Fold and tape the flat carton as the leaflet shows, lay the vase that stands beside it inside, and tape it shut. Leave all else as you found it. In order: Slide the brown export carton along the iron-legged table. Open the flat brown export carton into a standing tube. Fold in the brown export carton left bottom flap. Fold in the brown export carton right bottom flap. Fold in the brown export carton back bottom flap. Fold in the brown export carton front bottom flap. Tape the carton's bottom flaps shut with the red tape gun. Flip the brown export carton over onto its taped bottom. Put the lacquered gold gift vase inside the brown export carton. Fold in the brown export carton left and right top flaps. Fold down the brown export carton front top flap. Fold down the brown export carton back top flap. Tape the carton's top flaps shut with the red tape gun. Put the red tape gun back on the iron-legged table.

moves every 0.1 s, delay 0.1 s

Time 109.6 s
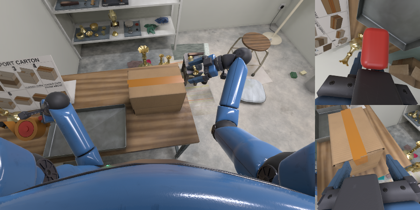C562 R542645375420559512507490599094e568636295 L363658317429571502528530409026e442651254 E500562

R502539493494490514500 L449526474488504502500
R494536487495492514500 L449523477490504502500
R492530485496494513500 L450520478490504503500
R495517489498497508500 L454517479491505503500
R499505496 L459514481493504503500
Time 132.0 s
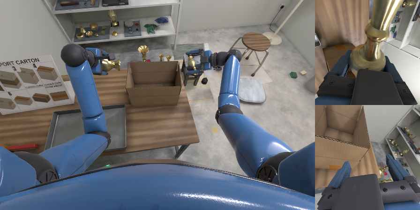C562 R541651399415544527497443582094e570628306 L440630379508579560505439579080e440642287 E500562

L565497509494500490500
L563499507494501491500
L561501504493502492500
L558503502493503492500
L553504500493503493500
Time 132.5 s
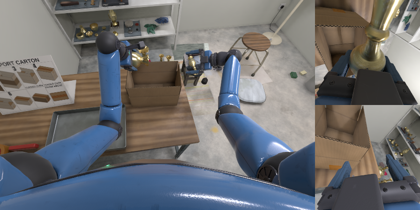C562 R541651399415544527497443582094e570628306 L475630383523584549496450587080e452637296 E500562

L548505499494503494500
L543504497494503494500
L539504496494502495500
L537504496495502496500
L533504495496502496500
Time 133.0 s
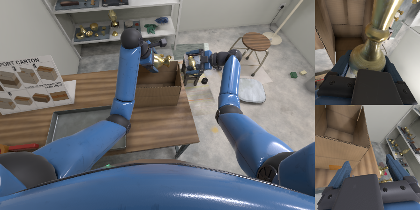C562 R541651399415544527497443582094e570628306 L500633382534586538495462592080e461633300 E500562

L520502496497502498500
L506499499499501499500
hold
hold
hold
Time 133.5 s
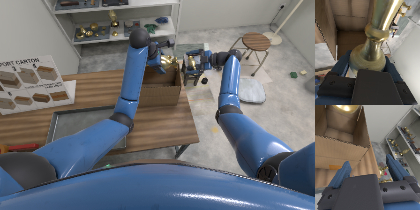C562 R541651399415544527497443582094e570628306 L507634381538586534496465594080e464632301 E500562

hold
L500515498497500500500
L500531498493500500500
L499537498491500500500
L498535498491500500500
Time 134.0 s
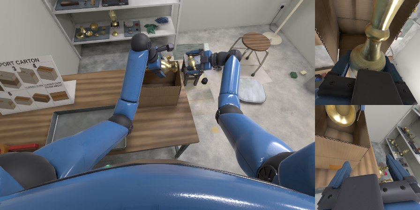C562 R541651399415544527497443582094e570628306 L507643381538588528496472596080e463633300 E500562

L498535498491500501500
L499535498491500501500
L500535498491500501500
L499535498492500502500
L499534498493499503500
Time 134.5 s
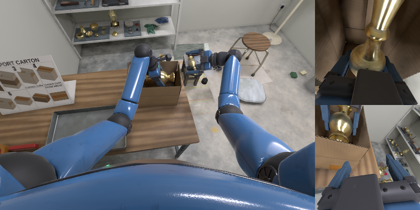C562 R541651399415544527497443582094e570628306 L506664380536592511496489599080e462633300 E500562

L499534498493499503500
L500532498494500502500
L499530499495500502500
L499527499495500502500
L499523499496500502500
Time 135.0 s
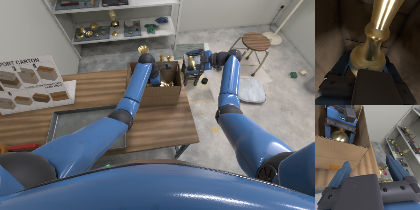C562 R541651399415544527497443582094e570628306 L506683379532595500496502600080e463631302 E500562

L500518499498500502500
L500515499498500502500
L500511499
L499509499499500501514
L499505499
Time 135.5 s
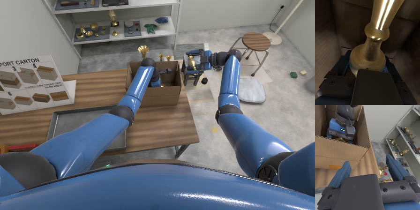C562 R541651399415544527497443582094e570628306 L506693379530595495496506600080e464628306 E500562

hold
L500499500
hold
hold
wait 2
L500484500502500498500
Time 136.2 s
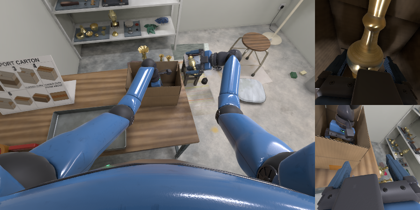C562 R541651399415544527497443582094e570628306 L506694379529596495496506600094e465627306 E500562

L500468501504500497500
L500461500506500497500
L501459500507500497500
L501456500508500497500
L500453501509500498500
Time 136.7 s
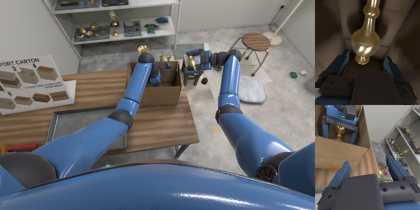C562 R541651399415544527497443582094e570628306 L506678379533594503496498600094e463631302 E500562

L500451501510500498500
L501449501512501498500
L501449501513501499500
L500452501512500499500
L500470501507500499500
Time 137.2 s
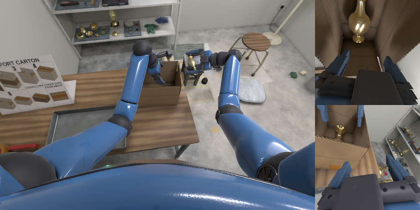C562 R541651399415544527497443582094e570628306 L506651380537590523496476597094e462634299 E500562

L500490501
hold
L500501500500500500500
hold
L499498500501501500460
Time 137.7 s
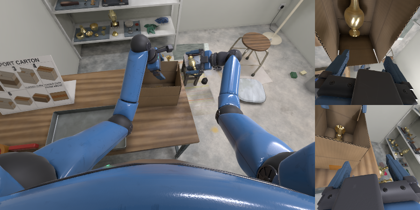C562 R541651399415544527497443582094e570628306 L506643380538588529496470595094e463633299 E500562

L496491504506506501460
L491484509511512502460
L488481512514515503460
L487480512515516503460
L485479512516519504468
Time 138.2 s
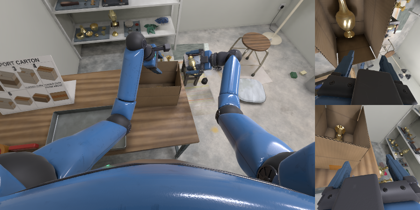C562 R541651399415544527497443582094e570628306 L503637384540584536511457590062e461633300 E500562

L483479510518522506500
L481481508519524507500
L479484506518526507500
L478488503517528508500
L476493500516529508500
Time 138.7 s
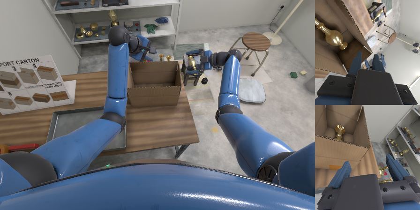C562 R541651399415544527497443582094e570628306 L493627389549576543550435558030e455632302 E500562

L475497497515530507500
L474501495514531506500
L472504495514531505500
L469506495515531505500
L467508495516530504500
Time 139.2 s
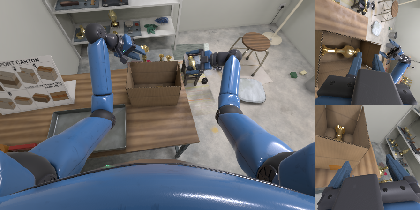C562 R541651399415544527497443582094e570628306 L479626388562571532575434500030e444631304 E500562

L465511495518530502500
L464514496520529502500
L465517496521527501500
L468522494522526500500
L472526491524525499500
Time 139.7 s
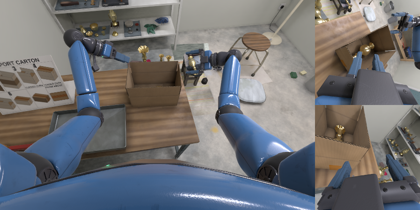C562 R541651399415544527497443582094e570628306 L460633385574565519560449439030e433630305 E500562

L479529485524524498500
L486531480523522497500
L493530477521520495500
L498527476519519494500
L501523476516516494500
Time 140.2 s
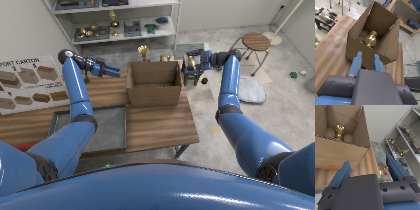C562 R541651399415544527497443582094e570628306 L450649377584554510523482404030e428634297 E500562

L502519478513513494500
L501511487508508497500
L501503495
L500500499500500500500
hold
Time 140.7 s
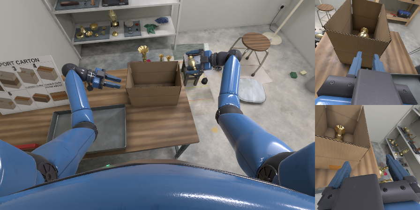C562 R541651399415544527497443582094e570628306 L450657368589546503503500400030e428637292 E500562

R498500500 L502499502
R490500500 L509499507
R481500500 L517500512
R477500499 L521500512500499500500
R477501499 L523501510
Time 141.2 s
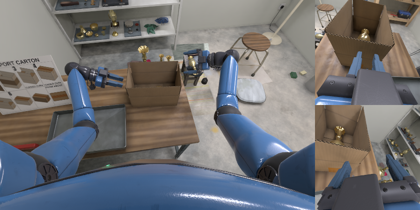C562 R537651399415544527497443582094e568629306 L454657371589545503503500400030e429636294 E500562

R478502499 L523502506
R478504499 L523504502
R478507499500500500500 L523507500500499498500
R478510498 L522510499500499495500
R481512498 L520513496500500491500
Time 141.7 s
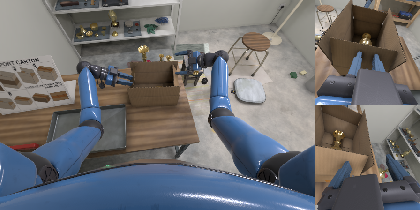C562 R525653399415545527497443582094e563631304 L466659374589545504504500400031e434637294 E500562

R484513498500500501494 L517515492501500488500
R487514499 L513516491501499487500
R490513499 L509516492500499487500
R493512500499501501506 L506516493500500488500
R494511500500500500495 L503515494500500489500
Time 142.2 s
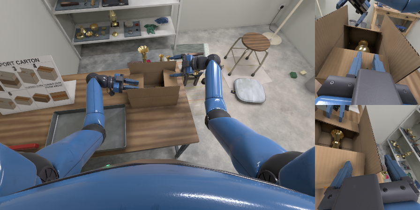C562 R518658399415545527496443582087e560632304 L474666371597525504504500400030e435639292 E500562

R495508497502500500500 L501510497500500493500
R496505495504501501489
R497504493505500501500
R498504495507500501492
R498504494508500501500
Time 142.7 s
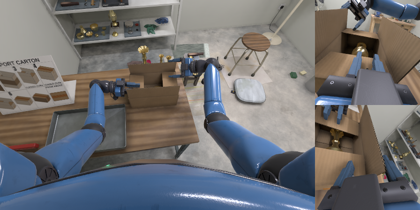C562 R517661398415543530497439579076e559634301 L475669369599515504504500400030e435639293 E500562

R499505493507500500491
R499504493507500500500
R499505493507500500490
R499505494507499500500
R499506493507499500490
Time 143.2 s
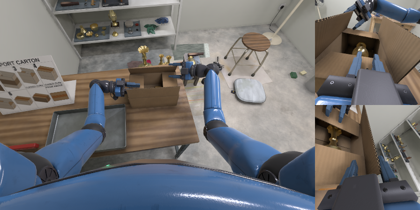C562 R518660395415537536498428569054e559638294 L475669369599515504504500400030e435639292 E500562

R499506494507500500500
R499507494506500500490
R499506495506500500500
R499506495506500501495
R499505495505499501500
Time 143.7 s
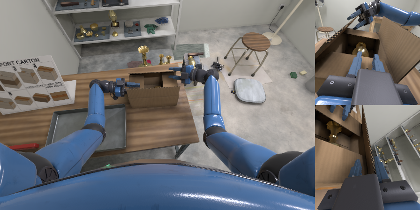C562 R518662392414532540498419559036e558641289 L475669369599515504504500400030e435639292 E500562

R500505496503499501477
R501504498501497502500
R502504500499495503500
R504502502498494503500
R505501502498494503500
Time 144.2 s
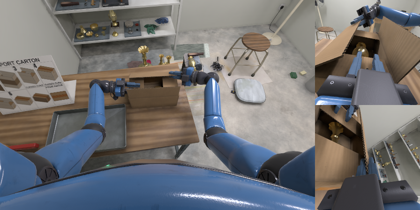C562 R518663390411527538498417555009e559641289 L475669369599515504504500400030e435639292 E500562

R504501501499497503500
R502501501499499501500
hold
R501502500500500500491
hold
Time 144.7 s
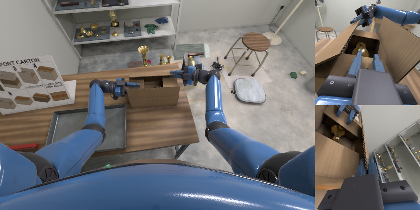C562 R519662391409525532498418557009e561639293 L475669369599515504504500400030e435639292 E500562

hold
hold
hold
hold
R501501501501500501500
R502503500508500501500
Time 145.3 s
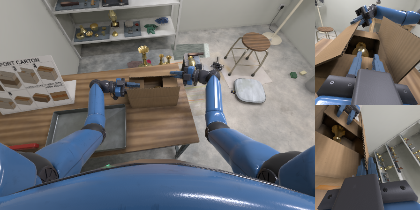C562 R519663390409525532498418557007e561639293 L475669369599515504504500400030e435639292 E500562

R502506498516500501500
R502507498519500501500
R502507499517500501500
R502504500511501501500
hold
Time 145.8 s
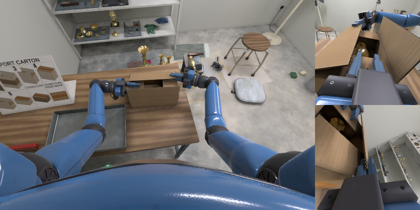C562 R519665389408515537499406535007e560640290 L475669369599515504504500400030e435639292 E500562

hold
hold
L498486497
L497470495500500500532
L497466498498499503500
L499472504495497506500
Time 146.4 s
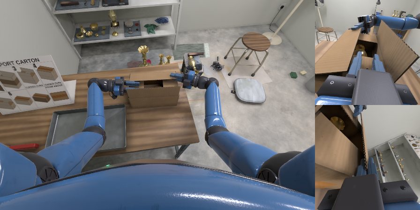C562 R519665389408514538499406533007e561641289 L475663368599515504504500400030e436641289 E500562

R501500501501500500500 L500482512492495511500
L501490519489493516500
L501495522487491519500
L501498523486491520500
L501499523486492520500
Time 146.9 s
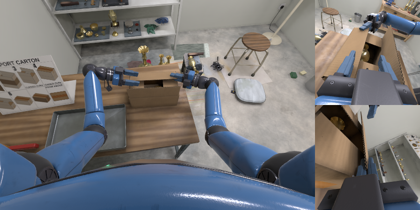C562 R519666389408514538499406533007e561640290 L475654375591540510517485403062e437640291 E500562

L501500523487492519500
L503504524491494514500
L504509524494496509500
L506514523
L507516522
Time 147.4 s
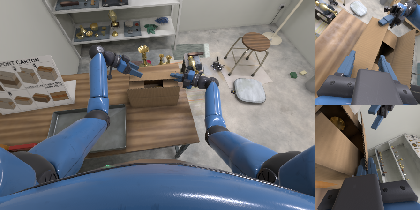C562 R519666389408514538499406533007e561640290 L476656388574567509535473410062e440631304 E500562

R500500500 L506516516
L503514509
L502513502
R500500500501500500514 L501511498
R500499500501500500503 L500507497
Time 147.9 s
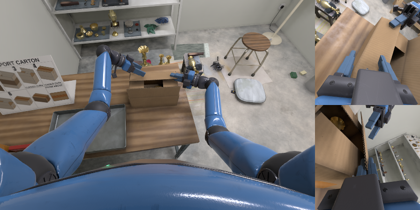C562 R519666389408514538499406533007e561641290 L478664395573567509536473410062e441626310 E500562

R500498501501500500508
L500503499
hold
hold
R503500499
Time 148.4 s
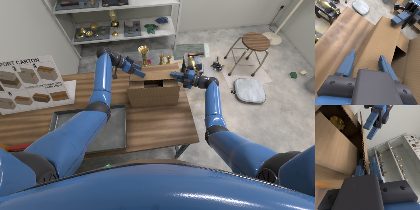C562 R519665389408514538499405533015e561640290 L478665395574567510536473411062e441627310 E500562

R516498493
R531495487 L500504498
R536493485 L500506498
R532491485499500500485 L501508497
R522486487496500498500 L500509497
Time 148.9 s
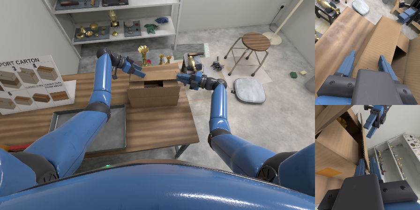C562 R530663385409514538499405532015e564642286 L478666395574567510536473411062e441627309 E500562

R511481488494501497500 L500510498
R496472489491502496500 L499511498
R483467486487503496500 L499510498
R474464481484505496500 L500508499
R468466476481506496500 L500505499
